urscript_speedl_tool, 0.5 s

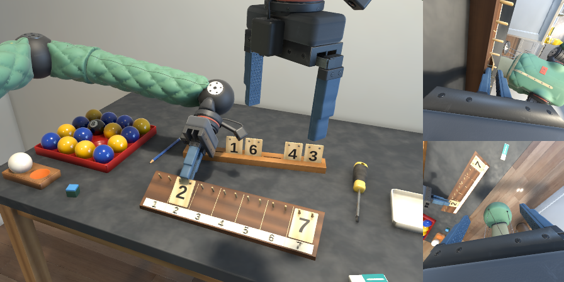R 90 173 400, 0 100 0, 52 0 -85, 110. L -52 426 627, -31 58 -75, -23 -81 -53, 12. Camera 1316, 0 48 88, 100 0 0

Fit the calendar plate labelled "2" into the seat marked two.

speedl(in_tool([0.000, 0.000, 0.000, 0.00, 0.00, 0.00]), a=5) # right
rq_move(0) # right
speedl(in_tool([0.001, 0.019, -0.045, 0.00, 0.00, 0.00]), a=5) # left
rq_move(226) # left
